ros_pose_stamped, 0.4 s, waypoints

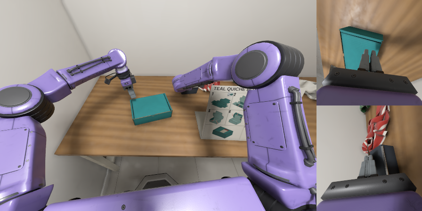R 669 -306 138, 62 -65 -44, -58 0 -82, 0. L 580 91 135, -15 -16 -97, 97 15 -18, 9. Base. Camera 126 -8 584, 62 -7 -78, -11 -99 0
right_pose: {position: {x: 0.6690, y: -0.3060, z: 0.1377}, orientation: {x: -0.475, y: 0.703, z: -0.522, w: 0.088}}
right_gripper: {position: 0.0003}
left_pose: {position: {x: 0.5797, y: 0.0909, z: 0.1348}, orientation: {x: -0.642, y: -0.758, z: 0.112, w: 0.005}}
left_gripper: {position: 0.0087}
base: {forward: 0.0000, left: 0.0000, turn_left: 0.000}

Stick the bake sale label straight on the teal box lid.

right_pose: {position: {x: 0.6751, y: -0.3063, z: 0.1838}, orientation: {x: -0.475, y: 0.703, z: -0.522, w: 0.089}}
right_gripper: {position: 0.0002}
left_pose: {position: {x: 0.5799, y: 0.0909, z: 0.1346}, orientation: {x: -0.643, y: -0.758, z: 0.112, w: 0.006}}
left_gripper: {position: 0.0094}
base: {forward: 0.0001, left: 0.0000, turn_left: 0.000}
